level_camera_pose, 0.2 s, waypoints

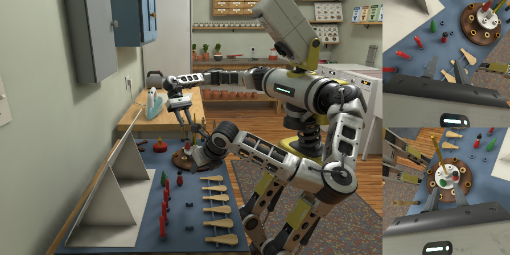R -25 403 1123, 36 75 -56, -84 0 -54, 35. L 25 434 768, -32 78 53, 83 -5 56, 39. Base. Camera 562, 0 35 94, 100 0 0
R494601531536575444416500446035 L506608442468578553583495556039 B500500500

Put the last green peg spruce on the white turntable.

L499611447462581545573496569039
